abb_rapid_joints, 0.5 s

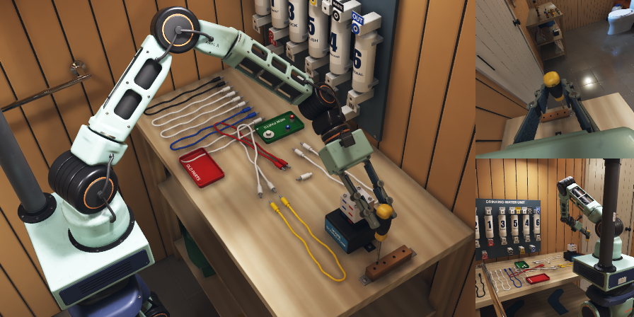R joints -17 49 -39 95 -43 43 -65, 550 -323 1079, -1 -84 -55, -100 2 0, 32. Torso joints 444. Base. Camera -28 -877 2037, 30 64 -70, 86 -50 -9
MoveAbsJ [-17.3,48.9,-38.6,94.6,-43.1,43.4,-65.2], vmax, fine, tool0;
g_MoveTo 32.1;
Set_torso [444.3];
Set_base [0.0,0.0,0.0];

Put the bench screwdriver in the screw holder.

MoveAbsJ [-17.3,50.9,-38.2,94.4,-43.1,42.5,-63.8], vmax, fine, tool0;
g_MoveTo 0.2;
Set_base [-0.1,0.0,0.0];
